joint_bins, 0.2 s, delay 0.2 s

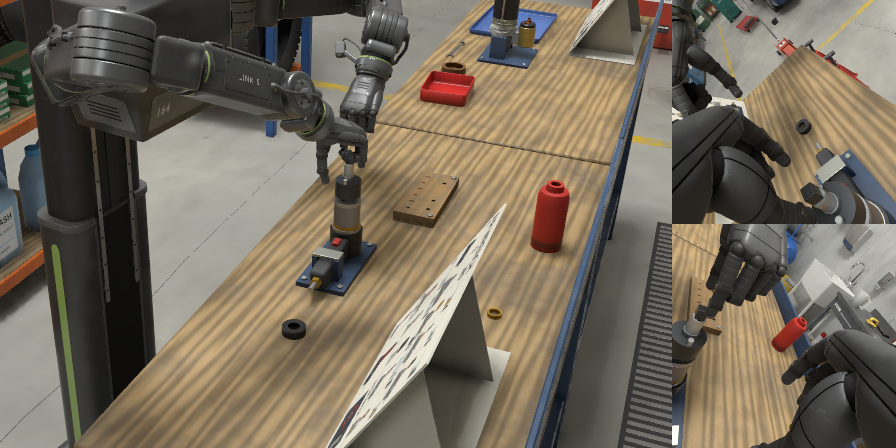R joints 121 36 -125 123 81 -19 32, 436 -2 250, 3 17 -98, 46 87 17, 38, tips 12 5 104, 13 73 106, 6 36 62, -8 34 55, -18 33 50. L joints 84 66 -83 129 104 -57 -23, 378 133 234, -2 -2 -100, -13 99 -2, 24, tips 12 -15 106, 13 -66 107, 5 -37 75, -9 -34 55, -18 -33 50. Torso joints 789. Base. Camera 1070 -1224 920, -41 77 -49, 87 48 4

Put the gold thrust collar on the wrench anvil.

128 128 128 128 128 128 128 120 128 128 128 128 128 128 128 128 128 128 128 128 128 128 128 128 128 128 128 128 128 128 255 128 128 128 129 128 128 128 125 128 128 128 128 128 128 128 128 128 128 128
